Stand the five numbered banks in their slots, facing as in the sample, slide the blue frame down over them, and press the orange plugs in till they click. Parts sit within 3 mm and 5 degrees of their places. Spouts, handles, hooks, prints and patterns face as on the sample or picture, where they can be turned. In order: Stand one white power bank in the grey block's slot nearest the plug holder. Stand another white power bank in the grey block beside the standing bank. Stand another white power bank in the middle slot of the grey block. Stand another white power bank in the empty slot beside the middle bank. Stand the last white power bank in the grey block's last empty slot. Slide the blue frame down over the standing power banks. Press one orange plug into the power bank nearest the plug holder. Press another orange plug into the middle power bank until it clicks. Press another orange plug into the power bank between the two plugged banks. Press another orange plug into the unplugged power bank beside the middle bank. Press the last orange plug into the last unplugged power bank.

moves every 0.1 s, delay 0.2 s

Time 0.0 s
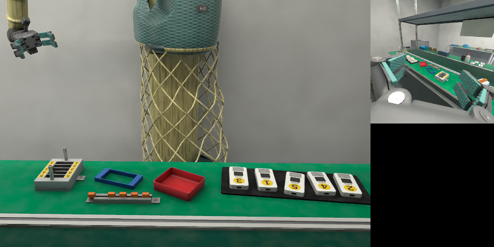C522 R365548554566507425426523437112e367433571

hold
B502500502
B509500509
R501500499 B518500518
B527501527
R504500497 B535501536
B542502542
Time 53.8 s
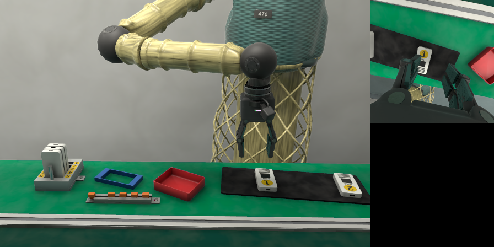C522 R557599446506599509401505512060e450542510

R555505490512501499500e556509469
R555507490512501500500e558508472
R554509491512501500500e559508475
R554511491512501499500e560508479
R550511491511501499500e558507484
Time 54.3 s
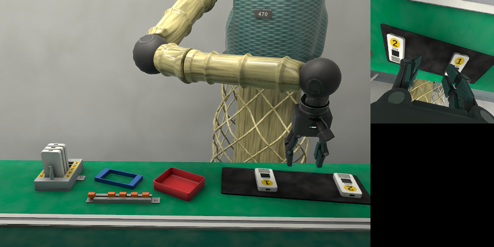C522 R584602441507595531401502515060e481546493

R545510492509501500500e554504487
R537509494507500500500e544497488
R529507496506500500500e534489488
R519505496504501500500e522490492
R511502497502501499500
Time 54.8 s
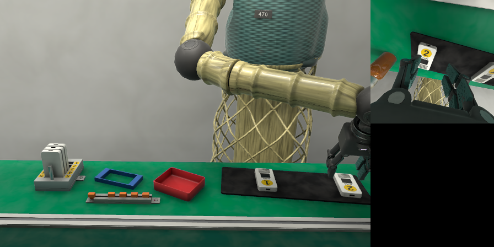C522 R607607437507588548401499516060e509546486

R506501499
hold
hold
hold
hold
hold
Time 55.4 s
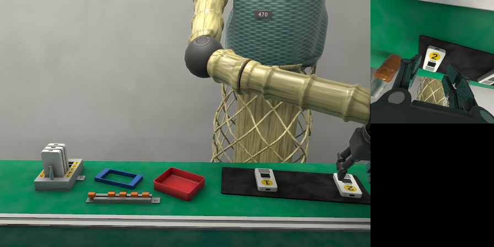C522 R610608437508587549401500516060e513545485

R499501500
hold
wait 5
R501507505
R502514509
R502519511
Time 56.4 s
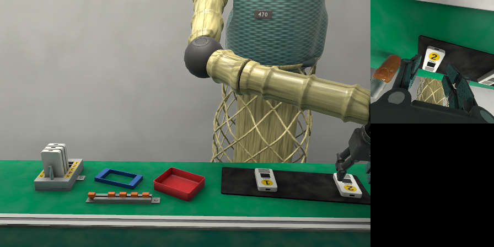C522 R610609437508587549401500516060e512546485

R502520512
R502518511
R501512507
R501505503
hold
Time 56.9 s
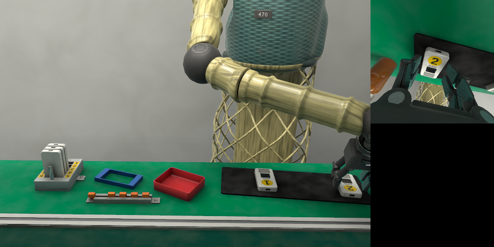C522 R611618443508587549401500516060e512551488

R500500500500499500480
R500500500
hold
hold
hold
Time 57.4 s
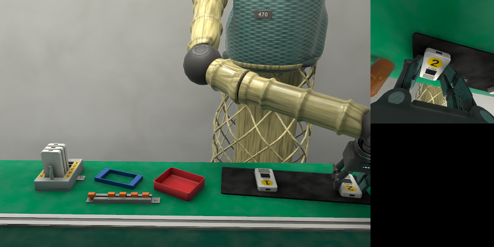C522 R611619443508587549401500516050e512551488

hold
R500492500
R499484500
R495479501499500500500
R488477502497500500500
R473477503494500500500e464492503
